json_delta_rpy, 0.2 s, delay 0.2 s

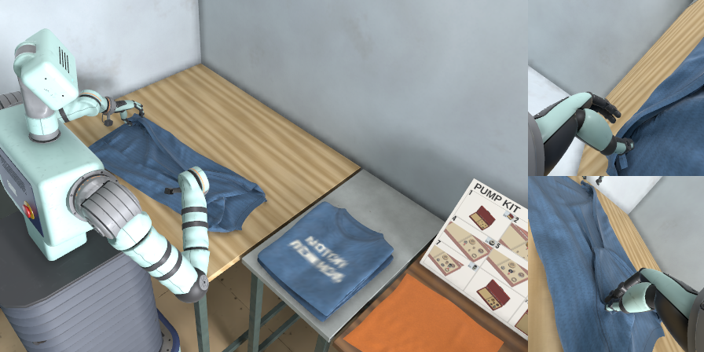R 396 -88 45, 0 0 -100, 79 61 0, 0, tips 13 36 106, 19 42 106, 6 42 107. L 453 372 73, 34 0 -94, -94 1 -34, 40, tips 12 -13 105, 18 -66 106, 3 -65 105. Base. Camera -218 -955 1174, 52 50 -69, 72 -69 5

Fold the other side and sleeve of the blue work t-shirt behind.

{"right": {"position": {"x": 0.2, "y": -0.3, "z": -0.1}}, "left": {"position": {"x": 4.4, "y": -4.2, "z": -8.9}, "rotation": {"roll": 0.1, "pitch": 1.8, "yaw": 0.8}}}
